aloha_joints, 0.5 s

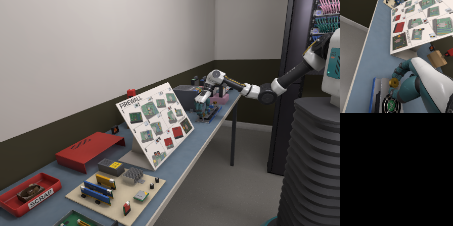R joints 35 20 81 45 -91 -44, 568 -292 53, 0 -1 -100, 67 74 -1, 25, tips 15 27 124, 24 67 125, 7 66 126, -10 41 66, -21 39 59. Torso joints 395. Base. Camera 563 854 479, 17 -92 -34, -99 -16 -6
[0.619, 0.341, 1.416, 0.785, -1.588, -0.775, 0.26, 0.015, 0.027, 0.124, 0.024, 0.067, 0.125, 0.007, 0.066, 0.126, -0.010, 0.041, 0.066, -0.021, 0.039, 0.059, 0.395, 0.000, 0.000, 0.000]

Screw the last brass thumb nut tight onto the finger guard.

[0.796, 0.338, 1.133, 0.908, -1.773, -1.243, 0.04, 0.017, 0.046, 0.119, 0.022, 0.057, 0.123, 0.006, 0.055, 0.122, -0.010, 0.041, 0.063, -0.021, 0.039, 0.056, 0.395, 0.000, 0.000, 0.000]
